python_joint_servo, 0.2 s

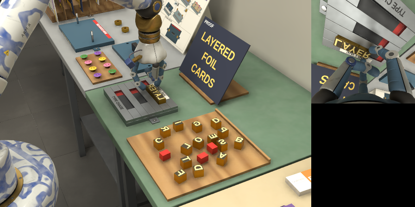R joints -13 50 -16 75 15 57 -69, 625 40 33, 0 1 -100, 44 90 1, 36, tips 0 29 103, 21 12 147, -21 12 147. Torso joints 539. Base. Camera -188 -708 689, 62 56 -54, 65 -76 -4
arm.servo_j([-0.229, 0.868, -0.271, 1.315, 0.259, 0.991, -1.208])
arm.gripper.move(0.036)
arm.move_thumb(0.000, 0.029, 0.103)
arm.move_index(0.021, 0.012, 0.147)
arm.move_middle(-0.021, 0.012, 0.147)
torso.move(0.539)
base.move(0.000, 0.000, 0.000)

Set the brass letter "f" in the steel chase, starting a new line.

arm.servo_j([-0.226, 0.837, -0.274, 1.325, 0.251, 1.012, -1.209])
arm.move_thumb(0.000, 0.029, 0.102)
